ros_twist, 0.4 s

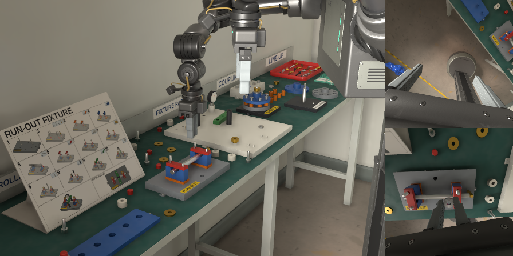R 522 -149 121, 0 0 -100, -37 -93 0, 21. L 400 330 442, 0 0 -100, 0 -100 0, 110. Base. Camera 486 1482 781, 2 -93 -37, -100 -2 0

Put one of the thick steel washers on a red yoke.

right_twist: {linear: {x: 0.125, y: 0.170, z: -0.002}, angular: {x: 0.02, y: 0.00, z: -0.29}}
right_gripper: {position: 0.000}
left_twist: {linear: {x: 0.000, y: 0.000, z: 0.000}, angular: {x: 0.00, y: 0.00, z: 0.00}}
left_gripper: {position: 0.110}
cmd_vel: {linear: {x: 0.000, y: 0.000}, angular: {z: 0.000}}
